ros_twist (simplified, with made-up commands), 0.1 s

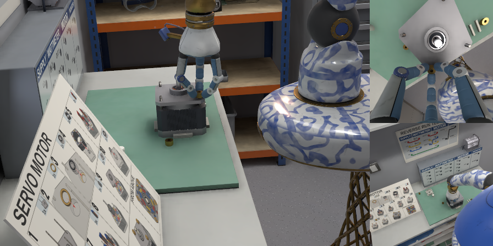R 365 45 116, 4 -3 -100, -92 -39 -3, 13, tips 0 -14 146, 13 7 147, -13 8 146. Base. Camera 451 1180 583, -4 -90 -43, -100 7 -5

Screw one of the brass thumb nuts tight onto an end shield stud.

twist: {linear: {x: 0.000, y: 0.000, z: 0.000}, angular: {x: 0.00, y: 0.00, z: 0.00}}
gripper: {position: 0.000}
thumb: {thumb_x: 0.000, thumb_y: 0.000, thumb_z: 0.000}
index: {index_x: 0.000, index_y: -0.016, index_z: -0.014}
middle: {middle_x: 0.000, middle_y: 0.000, middle_z: 0.000}
cmd_vel: {linear: {x: 0.000, y: 0.000}, angular: {z: 0.00}}
